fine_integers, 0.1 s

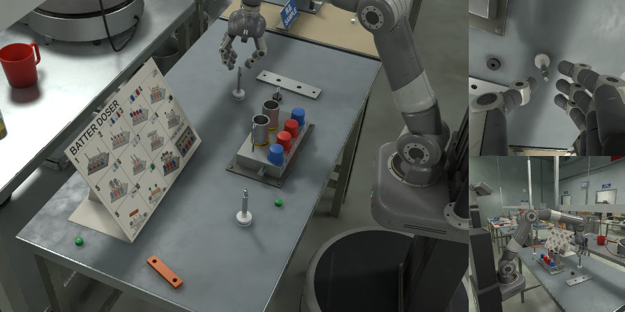R 615 -244 967, 11 1 -99, 99 4 11, 28, tips 0 -26 176, 30 25 178, 0 25 178, -30 24 178. Base. Camera 352 1274 2017, 13 -71 -69, -98 -20 3
61486,-24389,96726,21181,22146,1263,2771,0,-2636,17579,3034,2460,17824,0,2465,17828,-3034,2448,17828,0,0,0

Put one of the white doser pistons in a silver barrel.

61476,-24293,94714,21188,22150,1267,2823,0,-2684,17652,3034,2446,17830,0,2421,17848,-3034,2434,17833,-4,0,1
